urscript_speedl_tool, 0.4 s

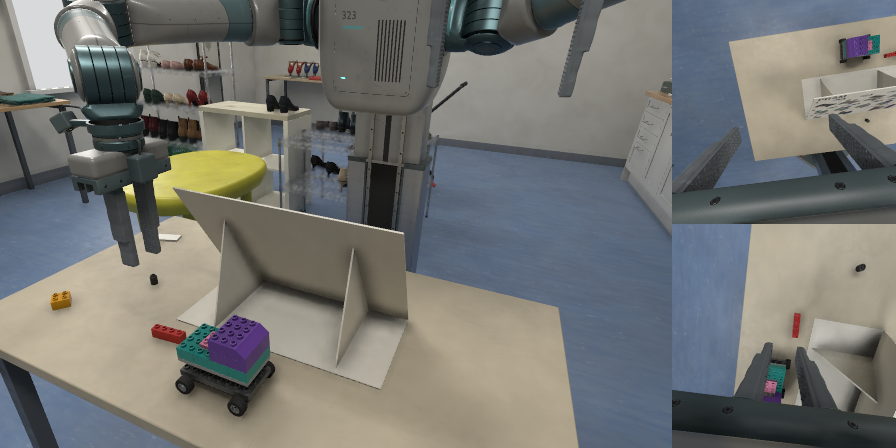R -295 307 541, 0 100 -1, 37 0 93, 34. L 181 33 466, 0 100 0, -92 0 39, 128. Base. Camera 1249, 1 42 91, 100 -3 0

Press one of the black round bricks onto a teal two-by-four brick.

speedl(in_tool([0.181, 0.100, 0.063, -0.02, 0.01, -0.02]), a=5) # right
rq_move(188) # right
speedl(in_tool([0.000, 0.001, 0.000, 0.00, 0.00, 0.00]), a=5) # left
rq_move(0) # left
set_base([0.000, 0.000, 0.000])
